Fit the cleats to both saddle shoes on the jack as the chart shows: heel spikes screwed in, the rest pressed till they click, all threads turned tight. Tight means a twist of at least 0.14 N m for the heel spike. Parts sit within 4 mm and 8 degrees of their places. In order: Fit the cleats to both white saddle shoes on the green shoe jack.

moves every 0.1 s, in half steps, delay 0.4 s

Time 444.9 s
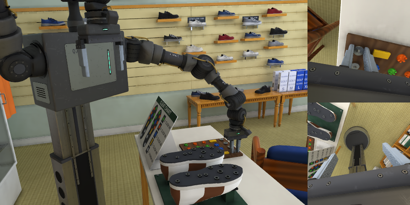C517 R461529412500600500434500425110e399434398 L600662529500600500402500481023e559548547

L481426485500504500500
L459412467502506501500
L435408448502508501500
L419412435499508502500e502442526
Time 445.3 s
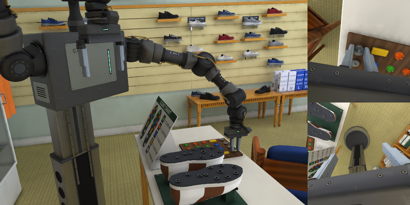C517 R461529412500600500434500425110e400434398 L600656528500600500402500482023e560542550

L412420431499508502500e502452513
L407424431501510503500e503458499
L405424432501510503500e507464486
L401434430501510503500e508470472
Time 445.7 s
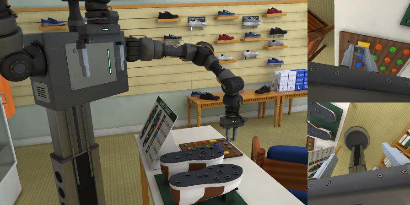C517 R461529412500600500434500425110e399434398 L588638519501600500401501487023e561529558

L395444429502510501500e511478458
L388460428502510501500e514484438
Re501500498 L383478430500508500500e515492420
L380492431499508502500e512500400
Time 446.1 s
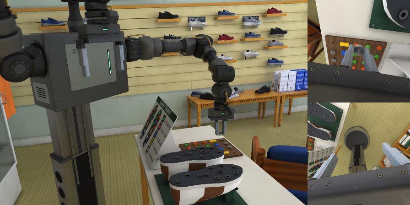C517 R461529412500600500434500425110e399434399 L566621503500600500400500494023e561521556

L377500434501508503500
L377500438501508503500
L376500440499508502500
L380500444500508500500
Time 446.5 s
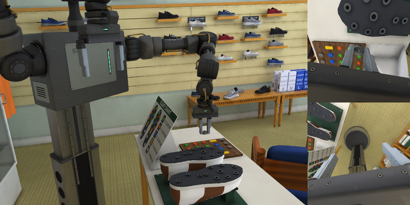C517 R461529412500600500434500425110e400434398 L546617491501600500400501500023e564519541

L385500452500506500500e468512357
L406500460e464502378
L429500472499502502500e467504413
L455500483
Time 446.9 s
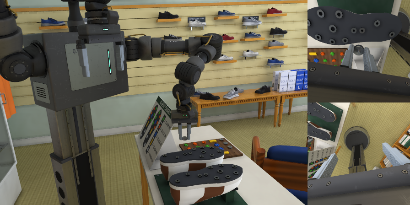C517 R461529412500600500434500425110e400434398 L521617479501600500400501505023e562522513

L476500494
L492500498
hold
hold
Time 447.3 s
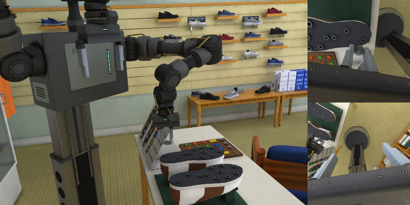C517 R461530412500600500434500425110e400434398 L505617472500600500400500507023e556523494

hold
L498514499
L500528500
L500542500
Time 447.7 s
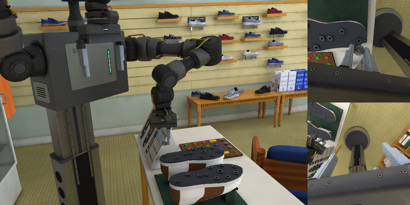C517 R461529412500600500434500425110e400434398 L504617472500600500400500507023e555523492

L502544501
L499538502
L499528502
L498518499
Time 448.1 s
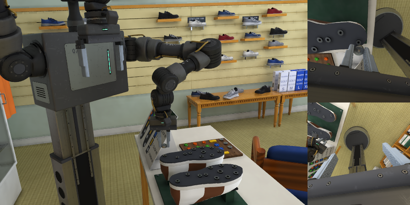C517 R461529412500600500434500425110e400434398 L504622472500600500400500507023e555528493

L500512500
L500508500
L500508500500508500500
L500506500500546500500
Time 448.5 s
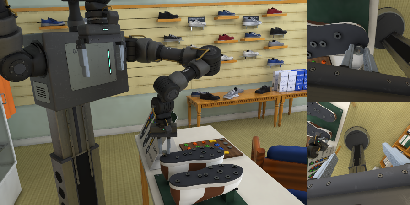C517 R461529412500600500434500425110e400434398 L504628472500600500400500507023e554534493

L500506500500586500500
L500506500502610501500e497498494
L500506500502616501500
L500506500500616500500
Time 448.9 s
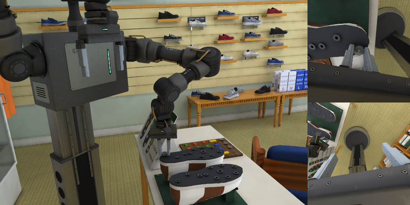C517 R461529412500600500434500425110e400434398 L504629472500600500402500519023e554535494

L502506501500616500500
L502504501500616500500e499496497
L502504501500616500500
L502504501500618500500
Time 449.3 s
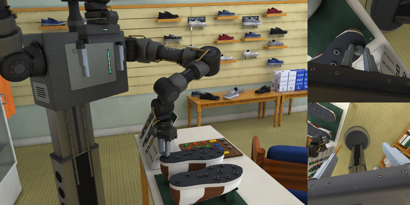C517 R461529412500600500434500425110e400434398 L504629472500600500445500583023e554534493

L503504499500618500500
L503504499500616500500e497498496
L501504498500618500500
L501504498500616500500
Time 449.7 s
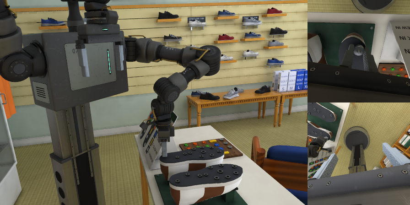C517 R461529412500600500434500425110e400434398 L504629472500600500523500597023e554534493

L501504498500618500500
L501504498500616500500e499498497
L501504498500618500500
L501504498500616500500
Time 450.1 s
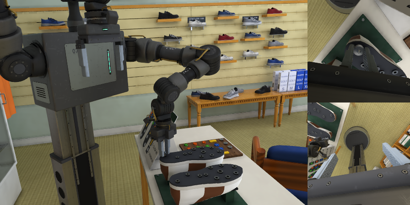C517 R461529412500600500434500425110e400434398 L504629472500600500587500550023e554533492

L501504498500616500500e499498497
L501504498500616500500
L501504498500618500500
L501504498500616500500
